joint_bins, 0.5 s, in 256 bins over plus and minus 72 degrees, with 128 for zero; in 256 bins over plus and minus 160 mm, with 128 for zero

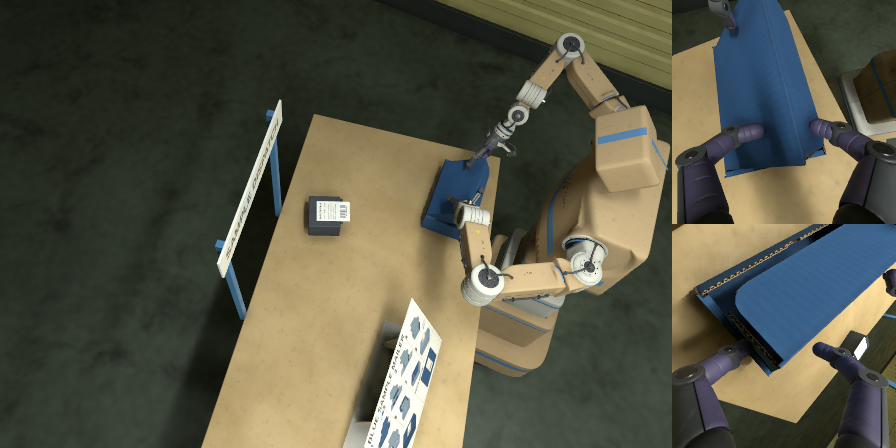R joints 108 39 -108 125 -43 -8 108, 391 -95 938, 28 52 -81, 32 74 59, 63, tips 0 -41 141, 0 39 141. L joints 101 41 -98 116 -48 15 162, 358 80 952, -3 -62 -79, -99 14 -7, 45, tips 0 34 134, 0 -28 130. Torso joints 459. Base. Camera 479 1085 2525, 14 -43 -89, -91 -41 6

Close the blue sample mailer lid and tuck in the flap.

136 117 127 113 112 157 125 128 128 127 128 128 128 128 124 134 122 145 139 98 110 54 128 127 125 128 130 126 127 128 128 128
